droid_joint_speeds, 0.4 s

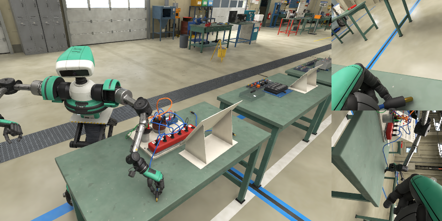R joints 46 95 -39 115 153 -52 -133, 466 -247 179, 66 40 -64, -42 90 12, 15, tips 15 26 124, 15 69 125, 6 43 74, -10 40 66, -21 39 59. L joints 105 54 -121 65 53 -69 119, 619 569 25, 21 16 -96, -4 -98 -17, 2, tips 15 -34 124, 16 -58 125, 7 -44 71, -10 -40 63, -21 -39 57. Torso joints 199. Base. Camera 1359 620 917, -88 -3 -48, -6 100 4

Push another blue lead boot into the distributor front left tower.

[0.00, 0.00, 0.00, 0.00, 0.00, 0.00, 0.00, 0.84, 0.000, 0.000, 0.000, 0.000, 0.000, 0.000, 0.000, 0.000, 0.000, 0.000, 0.000, 0.000, 0.000, 0.000, 0.000, 0.00, 0.00, 0.00, 0.00, 0.00, 0.00, 0.00, 1.00, -0.001, 0.027, 0.011, -0.004, -0.023, 0.012, 0.000, -0.001, -0.012, 0.000, 0.000, -0.010, -0.001, 0.000, -0.004, 0.000, 0.000, 0.000, 0.000]
